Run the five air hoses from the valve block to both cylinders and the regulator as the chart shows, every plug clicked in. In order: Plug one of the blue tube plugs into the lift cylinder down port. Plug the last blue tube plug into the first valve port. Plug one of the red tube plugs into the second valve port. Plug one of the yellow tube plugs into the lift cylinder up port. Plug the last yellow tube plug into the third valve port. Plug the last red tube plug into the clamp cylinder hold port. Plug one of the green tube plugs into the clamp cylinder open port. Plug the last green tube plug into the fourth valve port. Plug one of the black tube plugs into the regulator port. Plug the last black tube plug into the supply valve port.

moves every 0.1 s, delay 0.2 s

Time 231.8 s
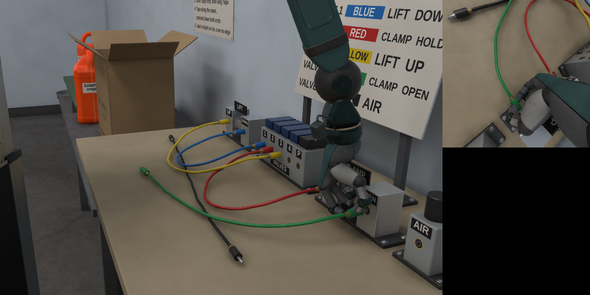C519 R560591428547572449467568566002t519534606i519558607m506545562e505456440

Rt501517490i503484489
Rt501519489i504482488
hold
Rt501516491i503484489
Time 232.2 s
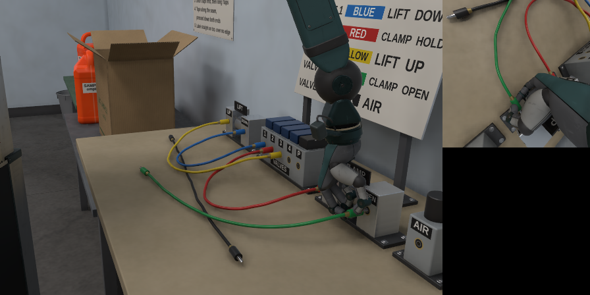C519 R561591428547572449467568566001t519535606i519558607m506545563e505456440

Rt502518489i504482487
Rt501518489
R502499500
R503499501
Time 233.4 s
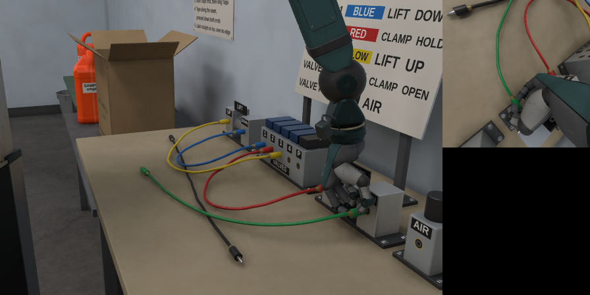C519 R562591428547572450466568566001t520536605i519558607m506545563e505457440

R499500499500501500500t500495501i500504500
R496500498500501499500
R493500498500502498500t500499499
R492500497500502497500t499500499i499501500m500499504
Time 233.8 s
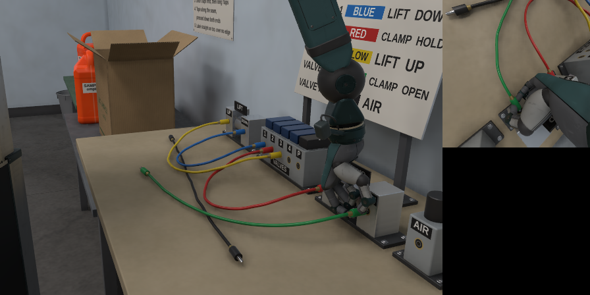C519 R562591428547572449467568566008t520531607i518562608m506545563e505457440

R492499497500502497500i499501500m500498507
R492500497500501497500t499500500m500498507
R493500498500501498500t499500500i500501500m500500507
R496500498500501499500
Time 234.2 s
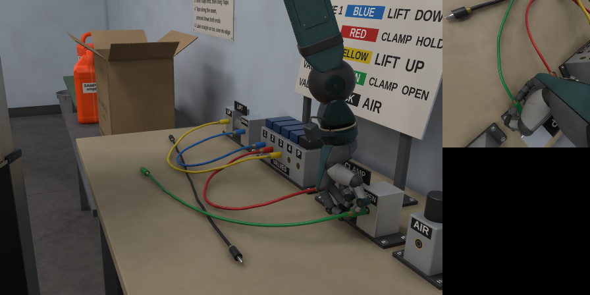C519 R559591427549570448472569567008t519530606i518563608m506544568e505454439

Rm500500502
Rm500500502
Rt500505500i501495500
hold
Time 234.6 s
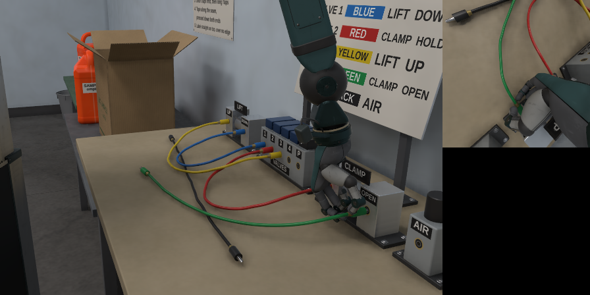C519 R557591427549569448473569567008t518531606i518564608m506543573e505454439

Ri500495500
Ri500495500
Ri500495500
Rt500501500i501495500
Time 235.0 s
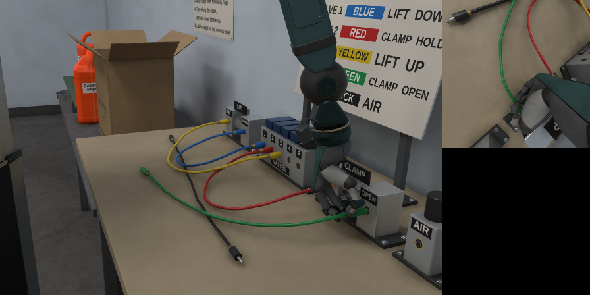C519 R557591427549570448473569567000t518535606i518558608m506543574e505454439

Rt500502501i500501500
Rt499499500i500499499
Rt500507496i501491495m500500499
Rt501514491i503484490m500500497
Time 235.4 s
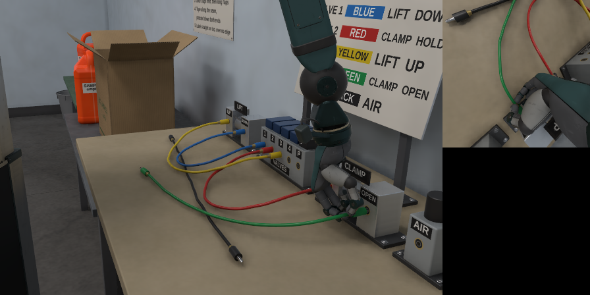C519 R557591427549570448473569567000t518536607i519557608m506544574e505454439

Rt503519487i505481486
Ri504482487m500500497
Rt502519488i504482487m500500497
Rm500500497
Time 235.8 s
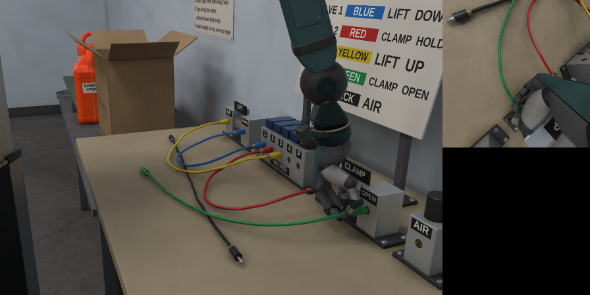C519 R557591427549570448473569567000t518538605i519554607m506544571e505454439

Ri504481487m500500497
R502499501m500500497
R505499501
R508498502500500499500m500500497
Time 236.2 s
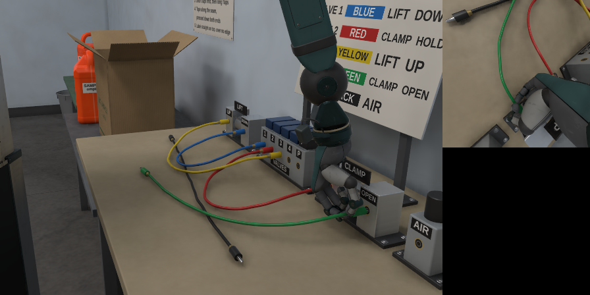C519 R557591427549570448473569567000t518538605i519554607m507544567e505454439

R511497502
R513497502
R515497501t502519488m500501498
R516496502
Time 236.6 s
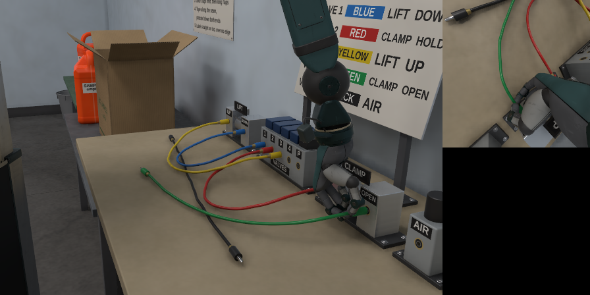C519 R558591427549570448473569567000t518538605i519554607m507544564e505454439

R517496502
R515496501
R514496501
R508497501
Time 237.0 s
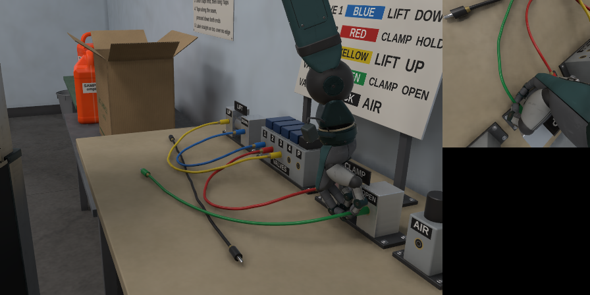C519 R559591427549570448473569567000t518538605i519554607m507545563e505455439

R501499500
R497500500
R495500500
R495500499
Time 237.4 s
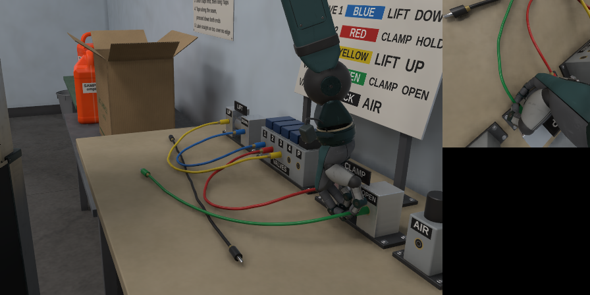C519 R559591427550569448474570567000t518538605i519554608m507545563e505454439

hold
hold
hold
R499499500500500500500 B500500500
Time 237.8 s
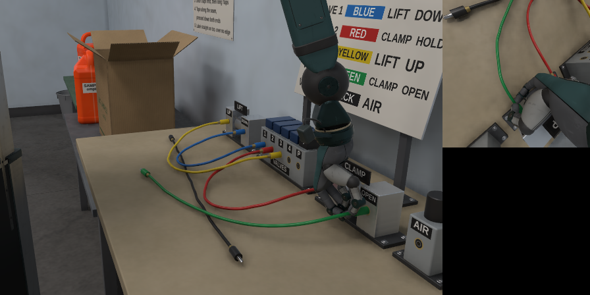C519 R559591427550569448474570567000t518538606i519554608m507545563e505454439

hold
hold
R499500500
R500500500
hold
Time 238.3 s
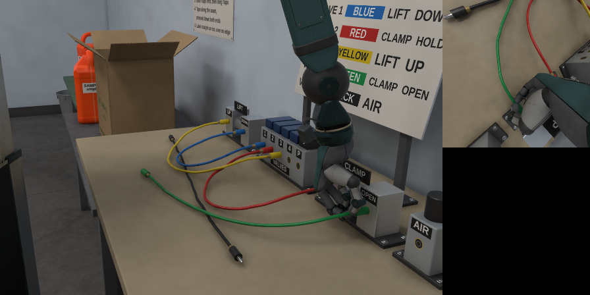C519 R559591427550569448474570567000t518538606i519554608m507545563e505454439

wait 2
R497500500
R496500500t502512493i503488492m500500503
Rt500499499i500503498m500499506
R495499500t500491502i499512500m500499510
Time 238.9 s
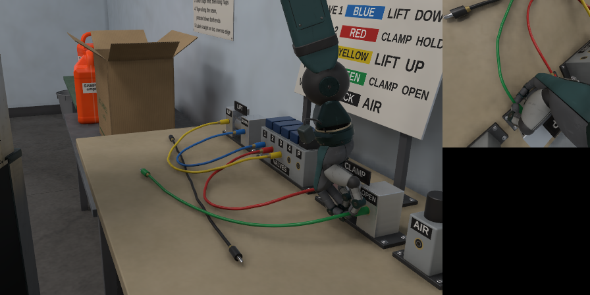C519 R559591427550569448474570567000t518538606i519554608m507545563e505454439

R492493503t500489502i499513500
R491486508t500490502
R486479515502504499500t499496499i499503500m500500502
R478476520503509498500t500499499
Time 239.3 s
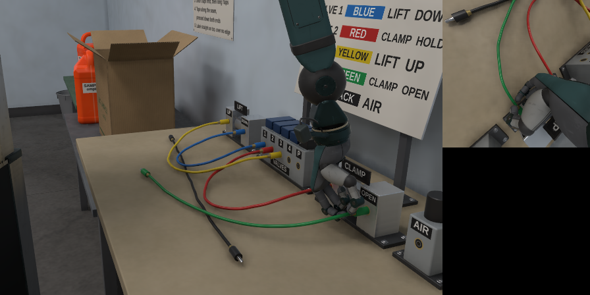C519 R556589427550569448474569567010t518529607i518565608m507543573e505450440

R469475525505515497500
R461478528507519496500
R458484529509523495500
R458489528510524495500
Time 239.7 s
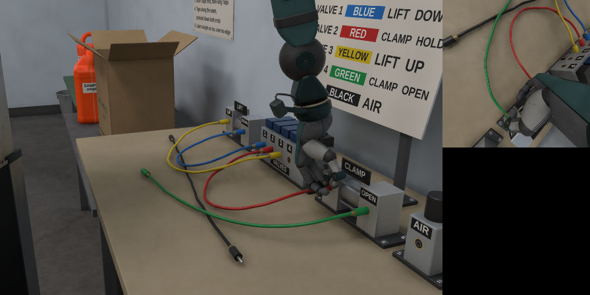C519 R546579436544571445487566574013t517527606i517567608m507543574e504436446

R459493527511524496500
R460495526512525496500
R461497525513525496500
R462497525514525496500
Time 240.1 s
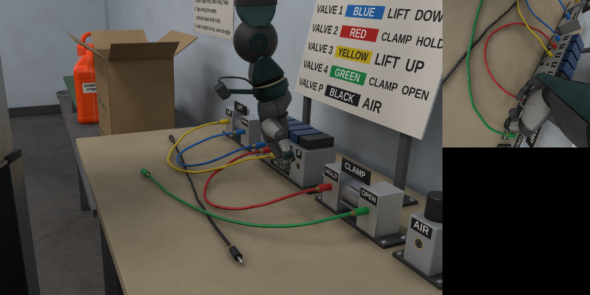C519 R528575447530576443518554582013t518527606i517567608m507543574e502430453

R463498524515525497500
R463499524516525497500
R462500523517524497500
R462500523517524498500
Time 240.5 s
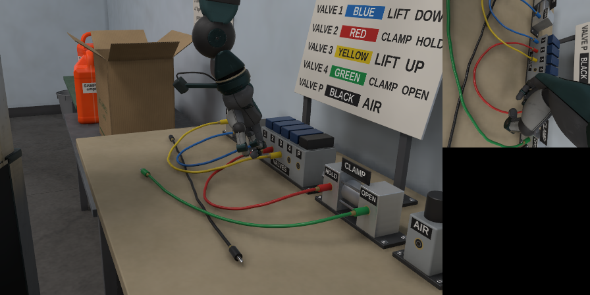C519 R512574457515586451550536579013t518527606i517567608m507543574e500430461

R462501524518523499500
R462502524519522500500
R460504525519520500500
R459507525520519501500
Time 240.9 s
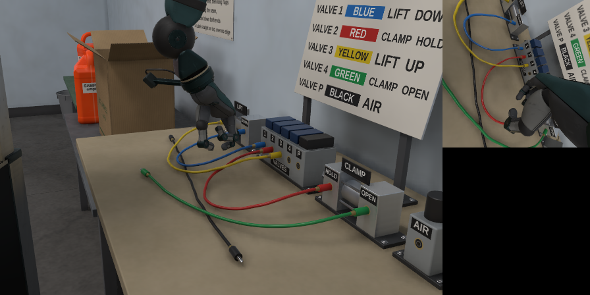C519 R496575467504596471575516564013t518527606i517567608m507543574e499435470

R457511526521517502500
R456516527521514504500
R458523526519510505500
R461528525517507505500
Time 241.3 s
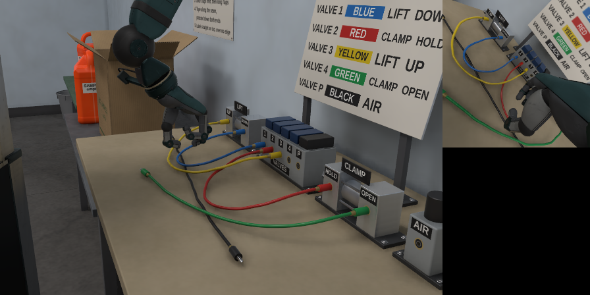C519 R479578478498600499589503545013t518527606i517567608m507543574e495451485

R467528522514503505500
R474525519511500504500
R483519515506498502500
R489513510503497501500
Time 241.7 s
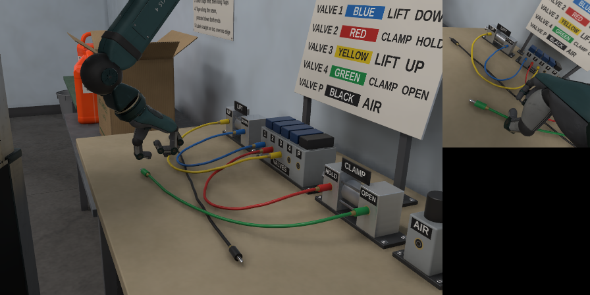C519 R464589488491597521593500538013t518527606i517567608m507543574e484469498

R494506506501498501500
hold
hold
hold
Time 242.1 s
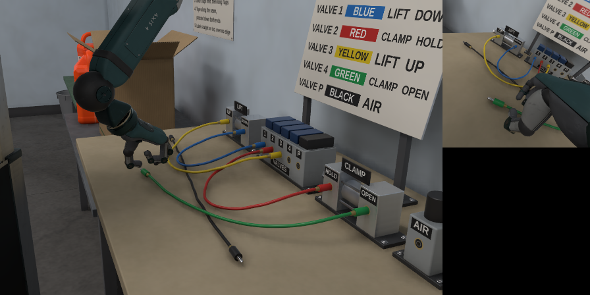C519 R460594492489596525591500541013t518527606i517567608m507543574e480473501

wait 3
R499503505500497500500
R497507511500495499500
R496509514500493499500
R496509515500494500500
